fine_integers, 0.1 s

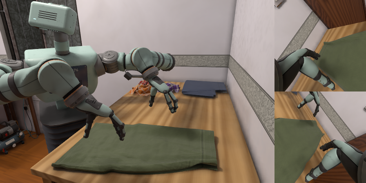R 629 13 899, -1 0 -100, 53 85 0, 81, tips 13 -11 103, 18 86 105, 3 90 105. L 564 257 899, 0 4 -100, -94 -35 -1, 81, tips 13 10 104, 18 -88 104, 3 -89 105. Base. Camera 1046 -102 1160, -84 45 -31, 49 87 -4
62867,1297,89906,-8684,-30126,4,8060,1289,-1076,10318,1768,8555,10537,293,8979,10517,56354,25743,89859,-25517,17769,312,8060,1271,956,10356,1780,-8848,10446,329,-8851,10533,0,0,0

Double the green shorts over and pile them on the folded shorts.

63904,3567,89476,-10718,-29554,-14,8006,1296,-1075,10322,1784,8940,10383,298,8945,10513,54014,24829,89462,-26946,15850,221,8060,1270,1069,10351,1777,-8876,10469,330,-8907,10531,4,1,-1
